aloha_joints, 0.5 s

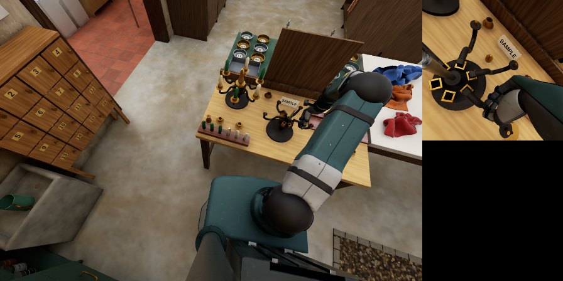R joints 26 61 78 41 -20, 550 -235 96, -59 6 -81, 80 -9 -59, 5, tips 16 36 124, 24 56 125, 7 56 125. Torso joints 736. Base. Camera 1 183 886, 43 8 -90, 17 -98 0
[0.452, 1.060, 1.359, 0.709, -0.342, 0.06, 0.016, 0.036, 0.124, 0.024, 0.056, 0.125, 0.007, 0.056, 0.125, 0.736, 0.000, 0.000, 0.000]

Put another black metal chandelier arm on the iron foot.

[0.454, 1.071, 1.356, 0.700, -0.343, 0.04, 0.016, 0.035, 0.124, 0.024, 0.057, 0.125, 0.007, 0.057, 0.125, 0.735, 0.000, 0.000, 0.000]
